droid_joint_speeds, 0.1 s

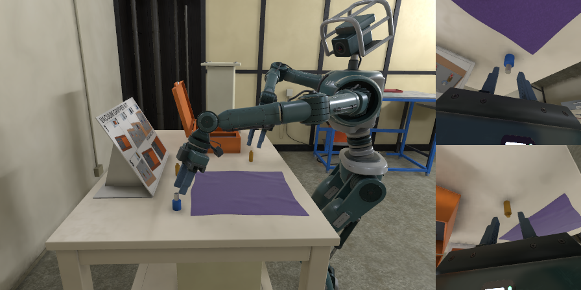R joints 105 -4 -109 91 -88 48 -147, 409 172 75, 18 38 -91, -90 44 0, 41. L joints 96 62 -107 51 -92 60 -150, 566 633 72, 33 26 -91, -63 78 -1, 39. Torso joints 398. Base. Camera 279 1324 441, 23 -92 -31, -97 -25 1

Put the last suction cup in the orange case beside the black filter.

[-0.16, -0.14, -0.09, -0.20, -0.09, -0.08, -0.02, 0.63, -0.19, -0.15, 0.04, -0.28, 0.12, -0.13, -0.13, 0.65, 0.000, 0.000, 0.000, 0.00]
